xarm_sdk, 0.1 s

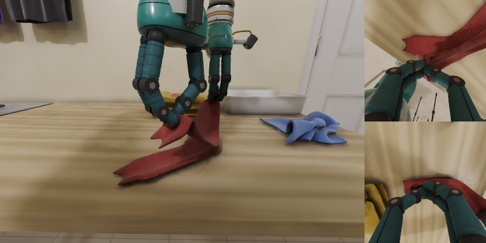R 562 -79 877, -6 0 -100, -100 -2 6, 0, tips 0 -4 142, 12 5 144, -12 3 145. L 396 13 874, -3 4 -100, 57 -82 -5, 0, tips 0 5 142, 12 -7 145, -12 -7 145. Base. Head 0 17. Camera 185 0 927, 96 0 -30, 0 -100 0
right.set_servo_cartesian([561.8, -79.2, 877.0, 176.7, 0.2, -89.0])
right.set_gripper_position(0)
right.move_thumb(0.0, -4.0, 142.2)
right.move_index(11.5, 4.9, 144.5)
right.move_middle(-11.5, 3.2, 144.5)
left.set_servo_cartesian([395.9, 12.8, 874.2, -176.9, 0.2, 34.9])
left.set_gripper_position(0)
left.move_thumb(0.0, 4.8, 141.9)
left.move_index(11.5, -7.5, 144.9)
left.move_middle(-11.5, -7.5, 144.9)
base.move(0.0, 0.0, 0.0)
head.move(0.0, 17.2)

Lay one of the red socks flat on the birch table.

right.set_servo_cartesian([563.7, -75.6, 869.3, 176.8, 0.2, -89.0])
right.move_thumb(0.0, 8.5, 135.0)
right.move_index(11.5, -6.0, 139.2)
right.move_middle(-11.5, -7.3, 139.1)
left.set_servo_cartesian([398.0, 16.8, 865.6, -176.9, 0.1, 34.9])
left.move_thumb(0.0, -7.3, 135.5)
left.move_index(11.5, 3.9, 139.3)
left.move_middle(-11.5, 4.2, 139.5)
base.move(0.1, 0.0, 0.0)
